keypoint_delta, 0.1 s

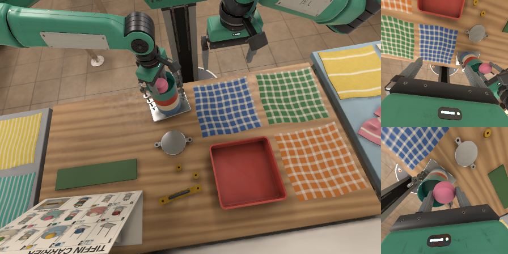R -143 512 359, 0 100 -1, -37 -1 -93, 55. L 76 385 338, 0 100 0, -99 0 -14, 110. Base. Camera 763, -6 93 36, 100 6 0

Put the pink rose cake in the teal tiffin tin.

R491506539499500497502501505 L500500500500500499500500500 B500500500
